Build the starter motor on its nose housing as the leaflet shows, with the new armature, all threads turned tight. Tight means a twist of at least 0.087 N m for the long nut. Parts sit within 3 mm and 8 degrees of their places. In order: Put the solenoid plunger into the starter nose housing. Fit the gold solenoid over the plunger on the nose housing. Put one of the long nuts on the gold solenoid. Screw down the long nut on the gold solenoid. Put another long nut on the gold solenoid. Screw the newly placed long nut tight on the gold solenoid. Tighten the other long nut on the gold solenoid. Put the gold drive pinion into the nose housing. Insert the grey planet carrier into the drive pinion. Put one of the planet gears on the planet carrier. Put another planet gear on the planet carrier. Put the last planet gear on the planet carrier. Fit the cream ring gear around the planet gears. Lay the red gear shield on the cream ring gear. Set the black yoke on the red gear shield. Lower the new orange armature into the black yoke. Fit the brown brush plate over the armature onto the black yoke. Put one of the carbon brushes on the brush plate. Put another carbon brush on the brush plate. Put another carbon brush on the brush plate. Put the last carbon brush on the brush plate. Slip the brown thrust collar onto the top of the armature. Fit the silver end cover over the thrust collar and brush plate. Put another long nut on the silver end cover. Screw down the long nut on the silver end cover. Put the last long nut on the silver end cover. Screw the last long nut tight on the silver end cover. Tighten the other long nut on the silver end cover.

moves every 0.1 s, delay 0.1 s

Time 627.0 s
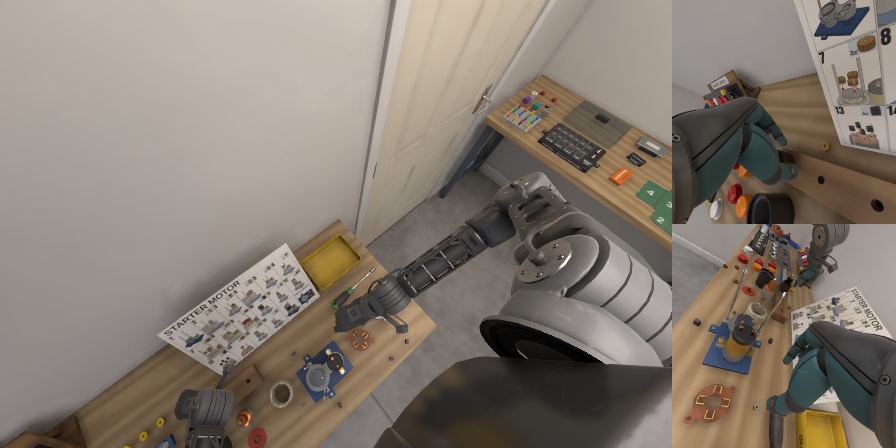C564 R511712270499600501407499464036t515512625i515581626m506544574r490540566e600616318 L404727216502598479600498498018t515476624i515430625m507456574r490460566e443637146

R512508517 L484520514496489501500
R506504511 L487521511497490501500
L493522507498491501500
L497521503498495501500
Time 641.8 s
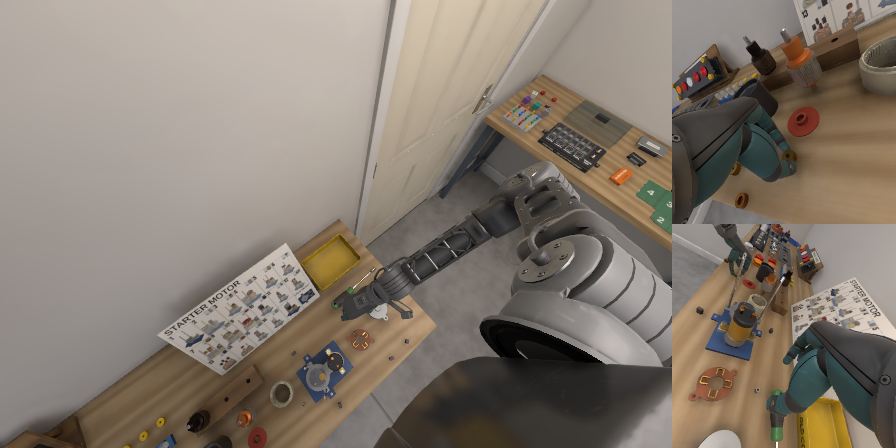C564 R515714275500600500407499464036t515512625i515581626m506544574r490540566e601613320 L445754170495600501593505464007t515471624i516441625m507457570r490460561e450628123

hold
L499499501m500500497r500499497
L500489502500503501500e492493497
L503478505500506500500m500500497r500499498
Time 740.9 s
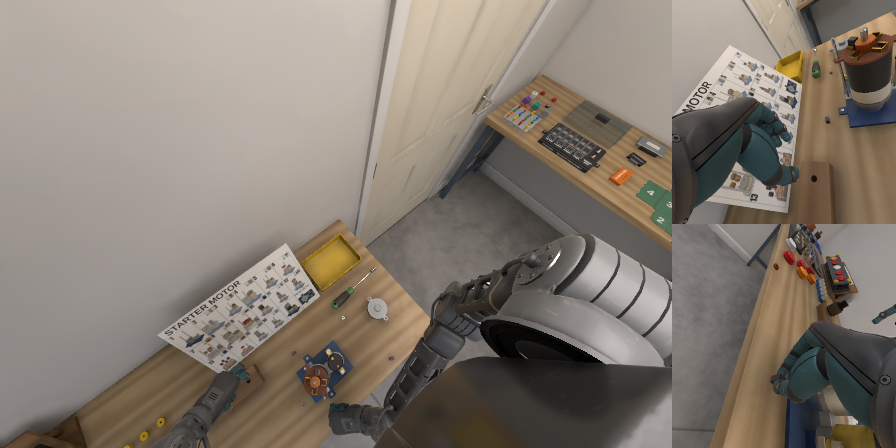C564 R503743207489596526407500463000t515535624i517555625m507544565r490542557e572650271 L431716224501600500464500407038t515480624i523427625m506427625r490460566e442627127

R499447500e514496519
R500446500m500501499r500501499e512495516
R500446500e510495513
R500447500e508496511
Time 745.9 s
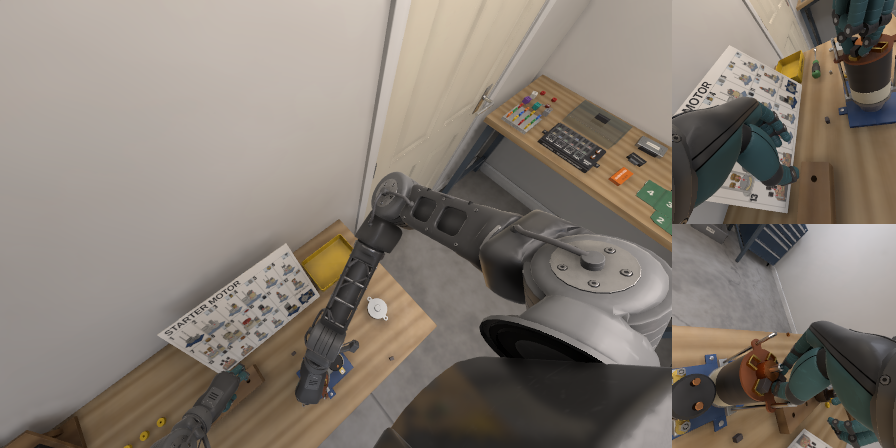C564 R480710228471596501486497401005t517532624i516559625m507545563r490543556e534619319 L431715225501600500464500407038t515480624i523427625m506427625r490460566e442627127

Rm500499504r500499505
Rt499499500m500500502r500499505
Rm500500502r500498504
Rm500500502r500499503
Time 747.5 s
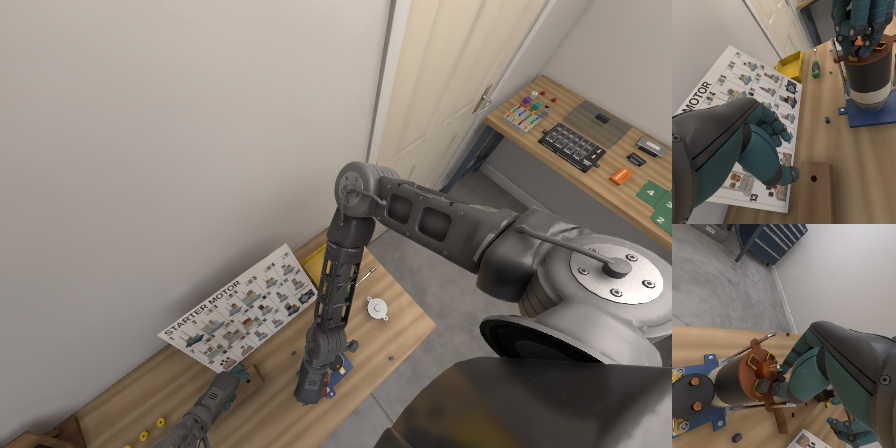C564 R480710228471596501486497401005t516532624i516561625m506544574r490540566e514604316 L431715224501600500464500407038t515480624i523427625m506427625r490460566e442627127

Re490492496
hold
hold
hold
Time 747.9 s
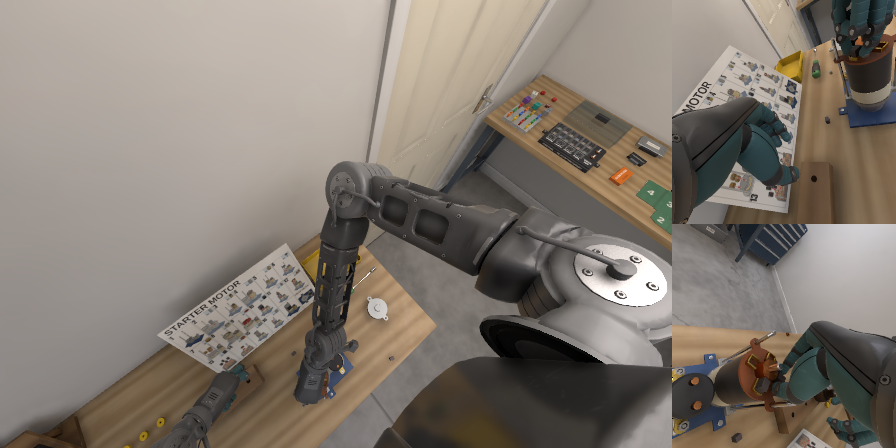C564 R480710228472596501486497401005t516532624i516561625m506544574r490540566e511602315 L431715225501600500464500407038t515480624i523427625m506427625r490460566e442627127

R500486500
R500473500500501500500e502485510
R501469501499506500500e513491517
R505474501497513499500t499496500i499504500e524503519
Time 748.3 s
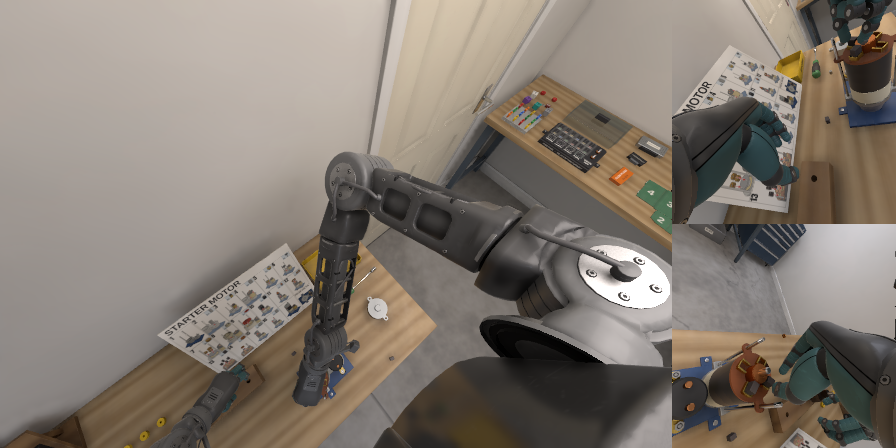C564 R481702228472596502483497402005t516532624i516561625m506544574r490540566e513598319 L431715225501600500464500407038t515480624i523427625m506427625r490460566e442627127

R511483502496517499500e535515519
R516492504496519500500e544525517
R520502504496519500500
R520508503495519500500
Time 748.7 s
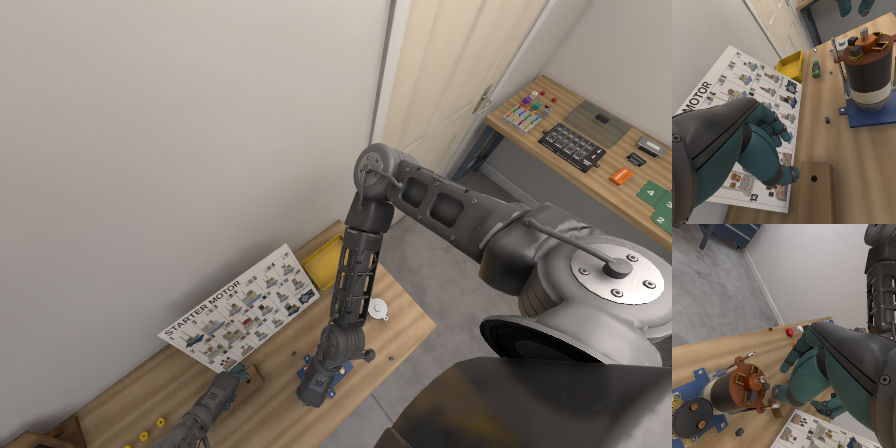C564 R487698230473596503458492410011t515528624i515565625m506544574r490540566e529607325 L431716225501600500464500407038t515480624i523427625m506427625r490460566e442627127

R519511503495519500500
R519513503496519500500
R519513504496519499500
R519513503496519499500e544522491
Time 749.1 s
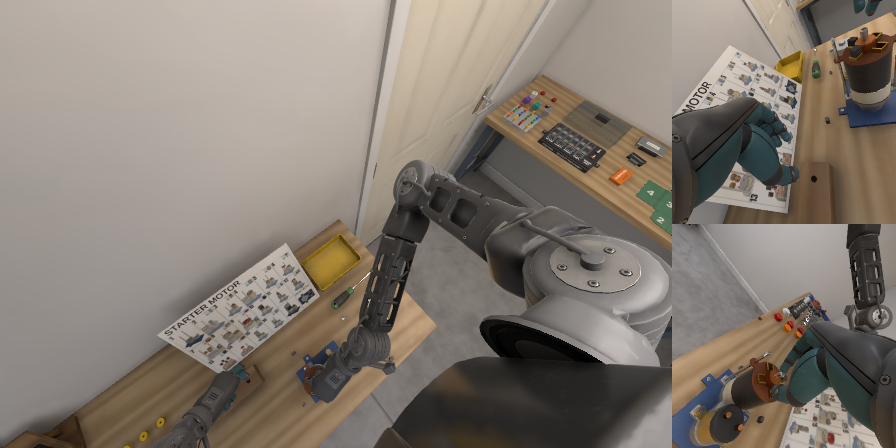C564 R494702231476597504435487425011t515528624i515565625m506544574r490540566e551619324 L431715224501600500464500407038t515480624i523427625m506427625r490460566e442627127

R518513503496519500500e541519489
R518512503496519500500
R519513504496519500500
R519513504496519500500
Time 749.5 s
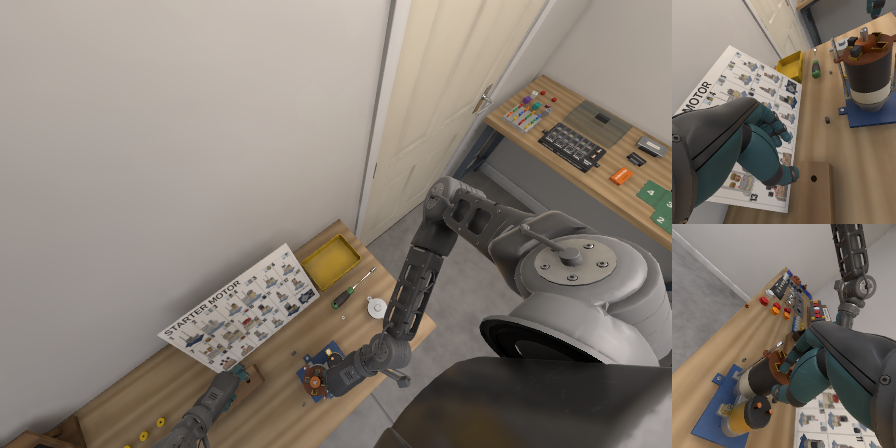C564 R502708233478597505417483447011t515528624i515565625m506544574r490540566e568626319 L431715225501600500464500407038t515480624i523427625m506427625r490460566e442627127

R518513503496519500500
R518512503496519500500e524508486
R518512503496519499500
R518512503496519499500
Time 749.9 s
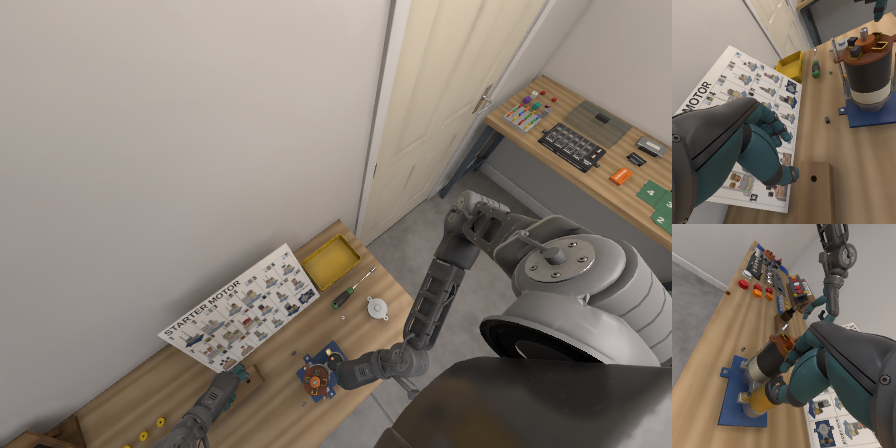C564 R510713235480598505405482473011t515528624i515565625m506544574r490540566e579630313 L431715225501600500464500407038t515480624i523427625m506427625r490460566e442627127

R518513503496519500500
R519512504496519500500
R518512504496519499500
R518512504496519499500e511505487
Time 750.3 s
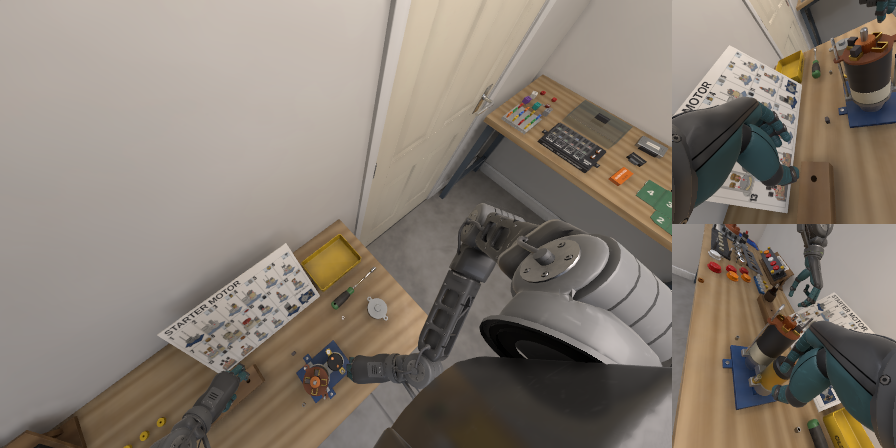C564 R518718236482598504402482501011t515528624i515565625m506544574r490540566e587633307 L431715225501600500464500407038t515480624i523427625m506427625r490460566e442627127

R518513503496518500500
R518513504496518500500
R518512503496519499500
R518512503496519499500
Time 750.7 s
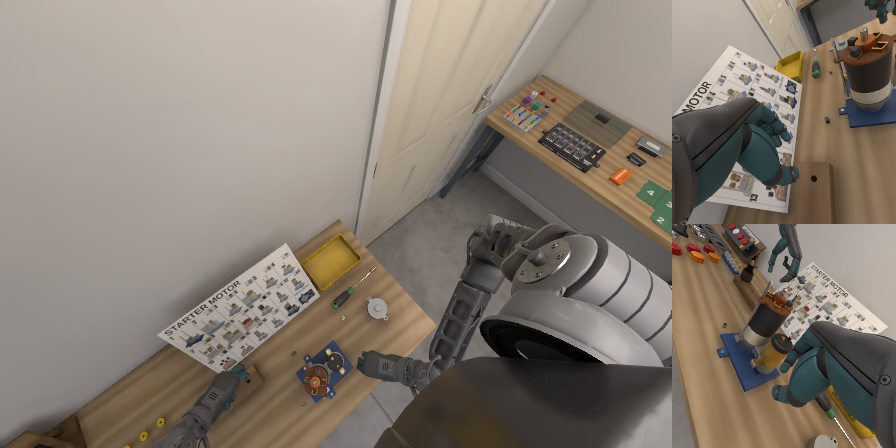C564 R525724238484599502406484529011t515528624i515565625m506544574r490540566e591635301 L431715225501600500464500407038t515480624i523427625m506427625r490460566e442627127

R518513504496519499500
R519513504496519499500
R518512504496519499500e506504487
R519512503496519499500e505504488
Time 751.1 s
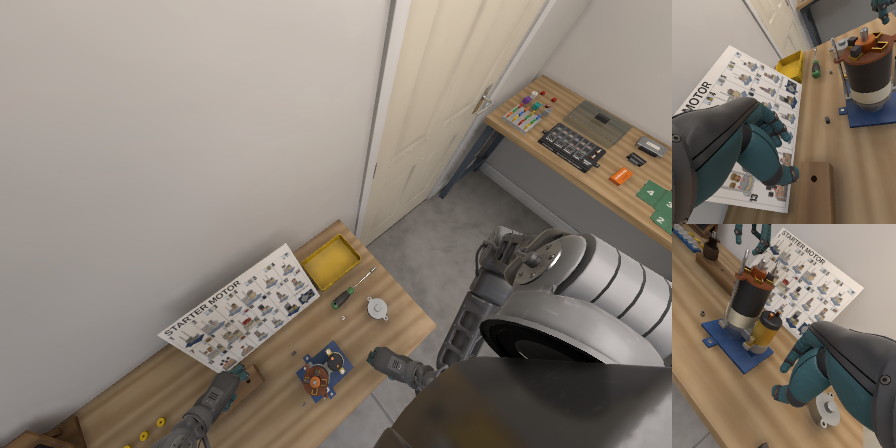C564 R533729239485599500417488555011t515528624i515565625m506544574r490540566e595636295 L431715224501600500464500407038t515480624i523427625m506427625r490460566e442627127

R518512504496519499500
R518512504496519499500
R518512504496519499500
R518513504496519500500
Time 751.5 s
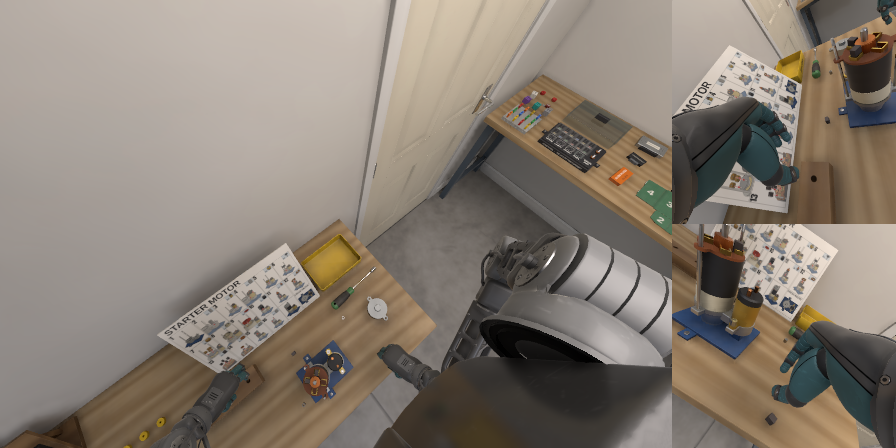C564 R541734241486599498435493576011t515528624i515565625m506544574r490540566e598637289 L431715225501600500464500407038t515480624i523427625m506427625r490460566e442627127

R518513504496519500500
R519512504496519499500
R518512504496518499500
R516511503497516499500e502501492
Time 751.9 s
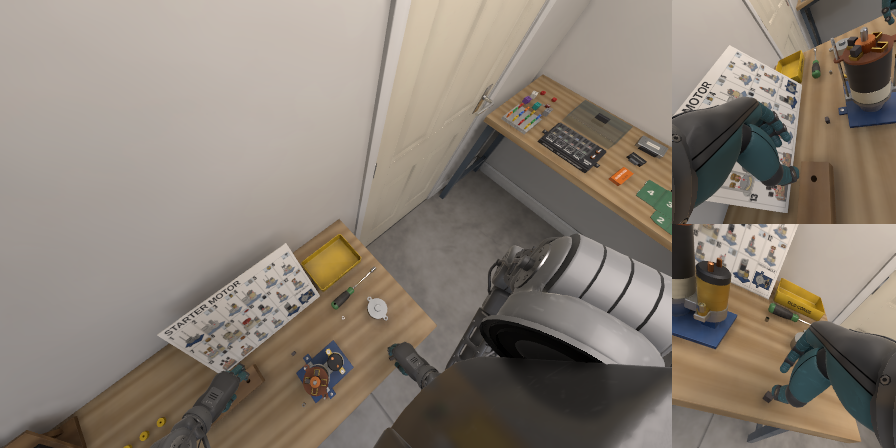C564 R548739242486599496458498591011t515528624i515565625m506544574r490540566e601638284 L431715224501600500464500407038t515480624i523427625m506427625r490460566e442627127

R510507502498510499500
hold
R501500501500501500500
hold
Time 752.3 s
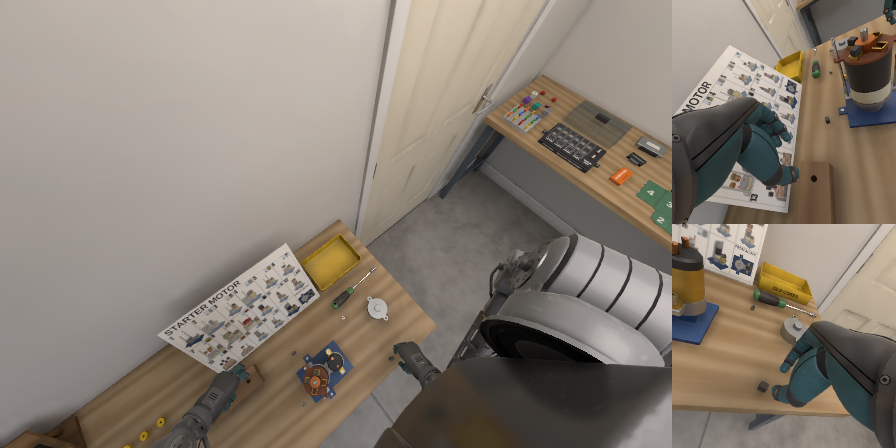C564 R551741243486599495467500594011t515528624i515565625m506544574r490540566e601638283 L431715224501600500464500407038t515480624i523427625m506427625r490460566e442627127

hold
R494509498500498500500
R490518497500496499500
R490522497499496500500
R496520498499497500500
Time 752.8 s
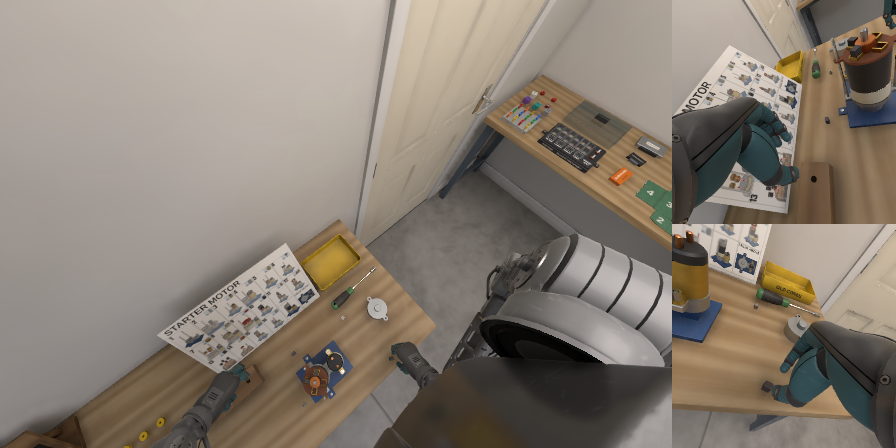C564 R548746242487599495464500593011t515528624i515565625m506544574r490540566e597641280 L431715224501600500464500407038t515480624i523427625m506427625r490460566e442627127

R499516499500498500500
R499512500
R500507500
hold
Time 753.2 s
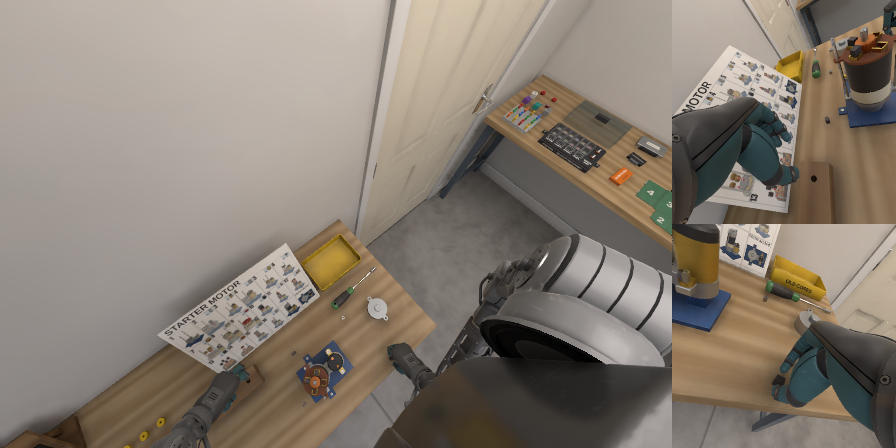C564 R548752242487599494462500592011t515528624i515565625m506544574r490540566e595642278 L431715224501600500464500407038t515480624i523427625m506427625r490460566e442627127

R500500500
Rt500504500i500495500
hold
Ri500495500
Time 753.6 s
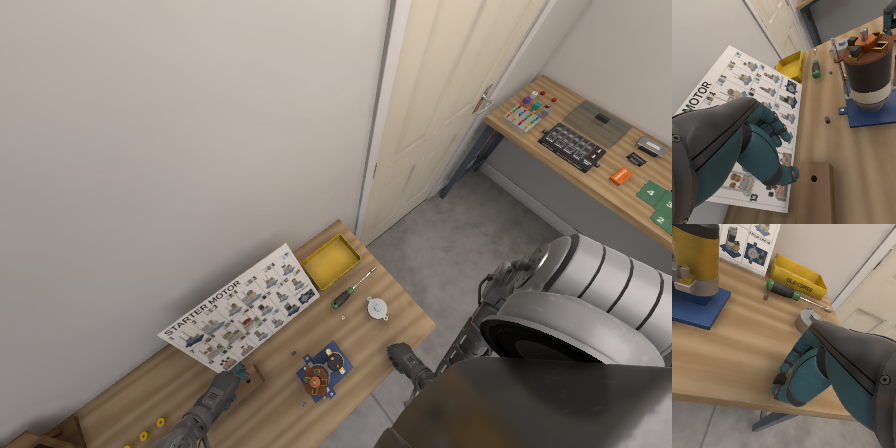C564 R548753242487599494462500592007t515531624i515561626m506544574r490540566e595642278 L431715224501600500464500407038t515480624i523427625m506427625r490460566e442627127

Rt500503500i500495500
Ri501495500
Rt500503501i501494500
Rt500503501i501494500
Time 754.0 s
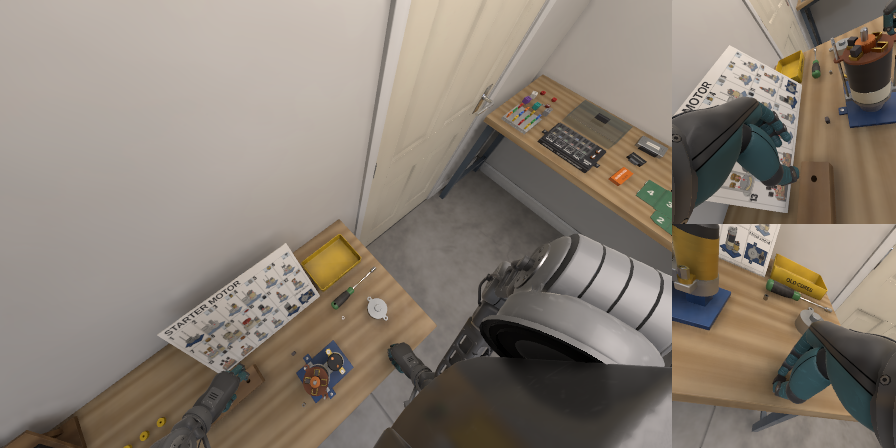C564 R548753242487599494462500592002t515533624i516556626m506544574r490540566e595642278 L431715224501600500464500407038t515480624i523427625m506427625r490460566e442627127

Rt500502499i500497498
Rt501506497i501493496m500500498r500500498
Rt502511496i502490495m500500497r500500497
Rm500500497
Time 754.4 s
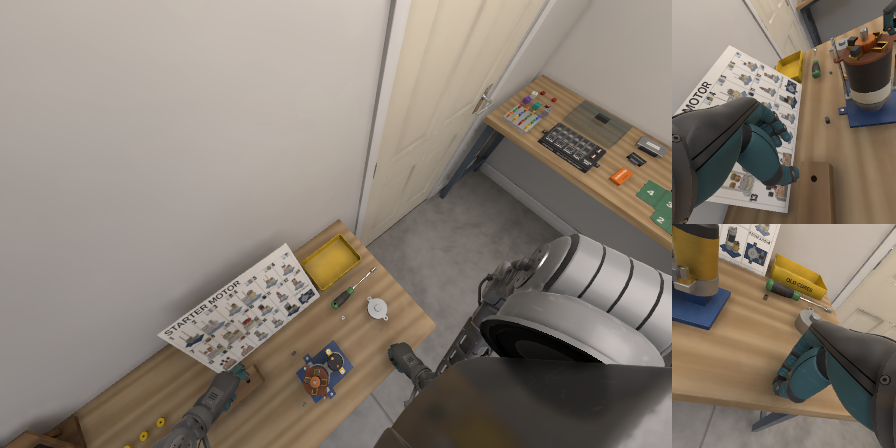C564 R548753242487599494462500592000t515534624i516555625m506544573r490541564e595642278 L431715224501600500464500407038t515480624i523427625m506427625r490460566e442627127

Rm500500497r500500497
Rt501510497m500500497r500500497
Rm500500497
Rm500500497r500501497
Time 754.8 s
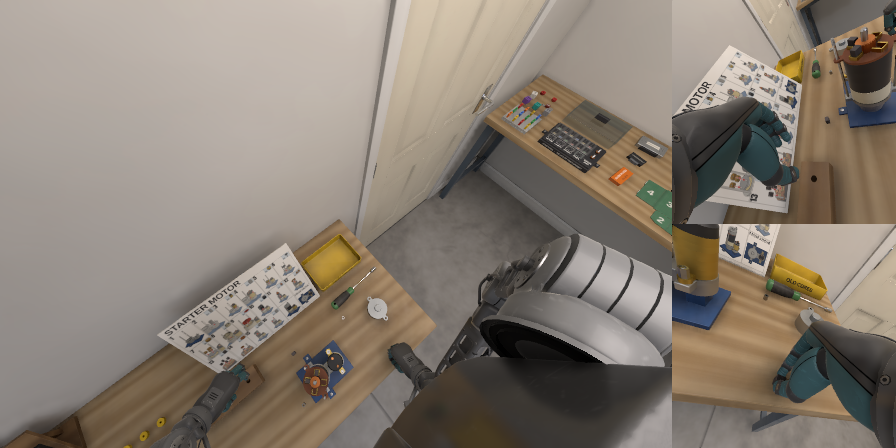C564 R548753242487599494462500592000t515534624i517555625m506544569r490541561e595642278 L431715224501600500464500407038t515480624i523427625m506427625r490460566e442627127

R499498500500499500500
R495488499500497500500m500500497r500501497
R488477497500493500500e503495516
R477469494500488500500i501491497m500500497r500501498e500495520
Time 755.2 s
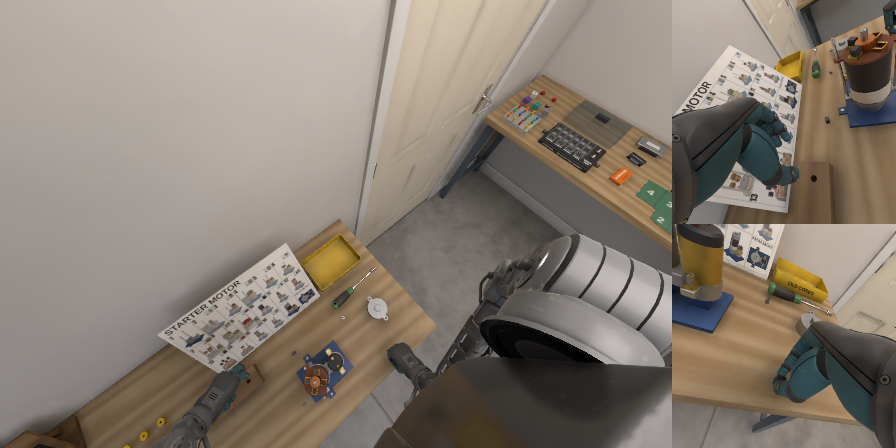C564 R546748241487599494457500590000t515534624i517555625m506544565r490542557e596641281 L431715224501600500464500407038t515480624i523427625m506427625r490460566e442627127

R467465491500484500500e496496520
R462464489500483500500e493497519
R461464489500482500500t502510497m500501499
R460464488500482500500
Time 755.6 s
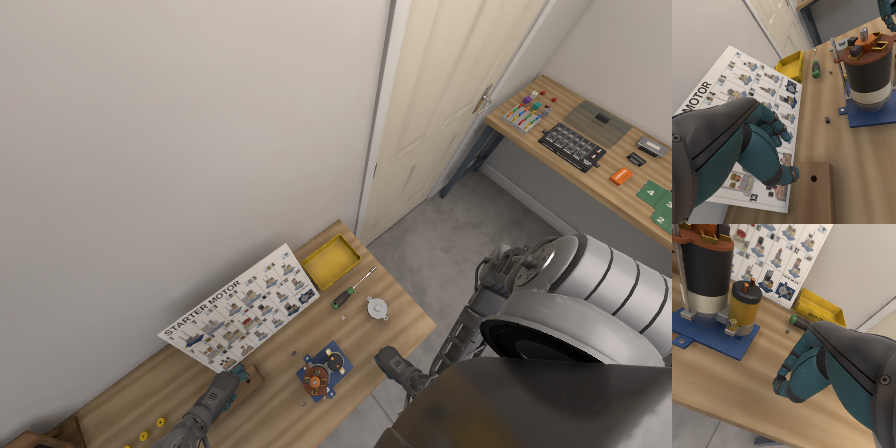C564 R531733237489599491437500578000t515534624i516555625m506544564r490543556e593640289 L431715225501600500464500407038t515480624i523427625m506427625r490460566e442627127

R460464489500482500500
R460464489499482500500e483499515
R460464489499482500500e480500515
R460464489500482500500e477501513
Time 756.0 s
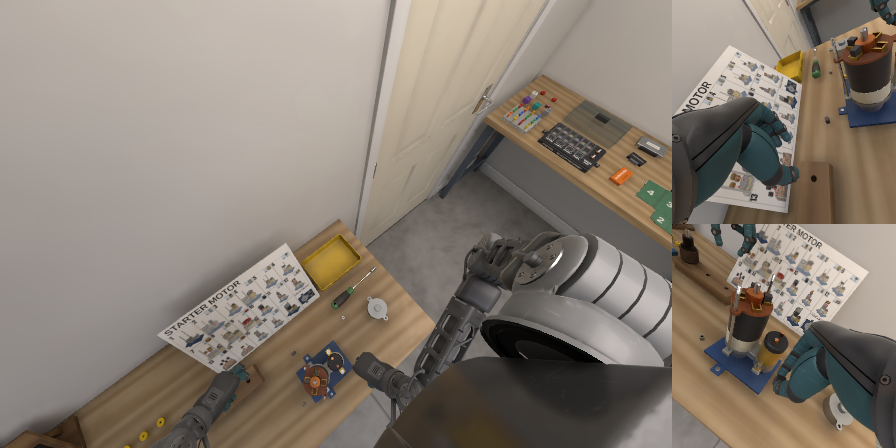C564 R514717232492599488419501559000t515535624i516555625m506545563r490543556e587639295 L431715225501600500464500407038t515480624i523427625m506427625r490460566e442627127

R460464488500482500500e475502512
R460464489500482500500e472501511
R459464489499482501500e469501511
R459465489499482500500e465500509
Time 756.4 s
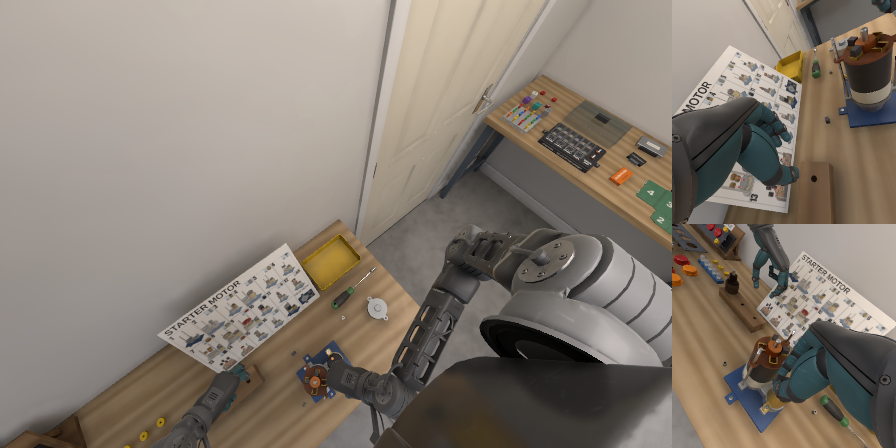C564 R498702227495599486407500535000t515535624i516555625m506545563r490543556e575640299 L431715224501600500464500407038t515480624i523427625m506427625r490460566e442627127

R460471489500482500500e463500507
R469494491500486500500e471499504
R481518495500490500500e482500501
R493527498e493501498
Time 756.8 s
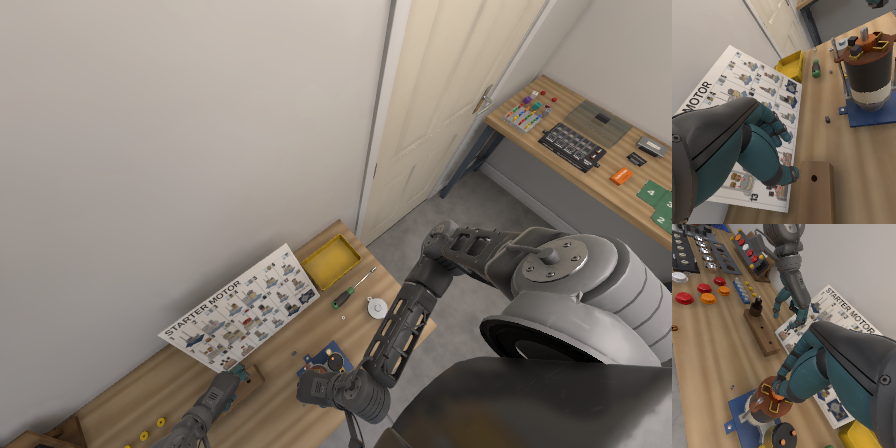C564 R485699223499599486401501515000t515535624i516555625m506545563r490543556e563640301 L431715224501600500464500407038t515480624i523427625m506427625r490460566e442627127

R498523499500498500500
R500514500
R500506500
hold
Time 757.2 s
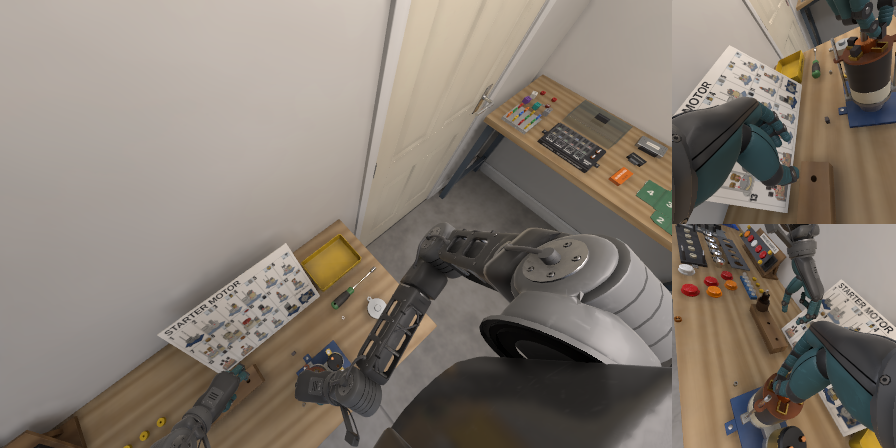C564 R484705223499599486401501513000t515535624i516555625m506545563r490543556e563641300 L431715225501600500464500407038t515480624i523427625m506427625r490460566e442627127

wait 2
R501501500
R501502500
R500504500
R500505500
